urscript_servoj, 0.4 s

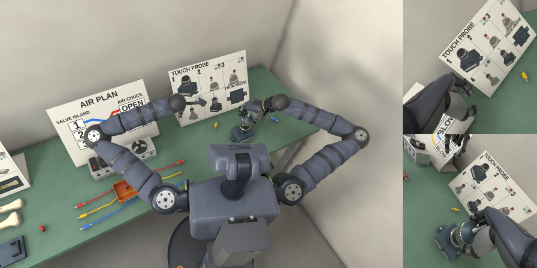R joints 126 62 -110 123 -80 56 -162, 456 -168 152, 0 0 -100, 73 69 0, 49, tips 14 17 124, 21 80 126, 4 80 125, -13 74 122, -28 76 109. L joints 114 48 -88 121 79 -87 72, 485 150 192, 0 0 -100, -100 2 0, 23, tips 15 -28 124, 23 -65 126, 6 -66 126, -10 -41 66, -21 -39 60. Torso joints 583. Base. Camera -262 183 1170, 53 -10 -84, -10 -99 5
servoj([2.2069, 1.0743, -1.9182, 2.1437, -1.3936, 0.9777, -2.8202]) # right
rq_move(126) # right
set_thumb([0.014, 0.017, 0.124]) # right
set_index([0.021, 0.080, 0.126]) # right
set_middle([0.004, 0.080, 0.125]) # right
set_ring([-0.013, 0.074, 0.122]) # right
set_little([-0.028, 0.076, 0.109]) # right
servoj([1.9974, 0.8398, -1.5339, 2.1111, 1.3809, -1.5265, 1.2606]) # left
rq_move(194) # left
set_thumb([0.015, -0.028, 0.124]) # left
set_index([0.023, -0.065, 0.126]) # left
set_middle([0.006, -0.066, 0.126]) # left
set_ring([-0.010, -0.041, 0.066]) # left
set_little([-0.021, -0.039, 0.060]) # left
set_torso([0.583])
set_base([0.000, 0.000, 0.0000])

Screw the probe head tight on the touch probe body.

servoj([2.1972, 1.0747, -1.9223, 2.1508, -1.4092, 0.9682, -2.8120]) # right
rq_move(166) # right
set_thumb([0.015, 0.039, 0.120]) # right
set_index([0.020, 0.066, 0.124]) # right
set_middle([0.004, 0.072, 0.124]) # right
set_little([-0.028, 0.075, 0.109]) # right
rq_move(195) # left
set_thumb([0.015, -0.027, 0.124]) # left
set_base([0.000, 0.000, -0.0003])
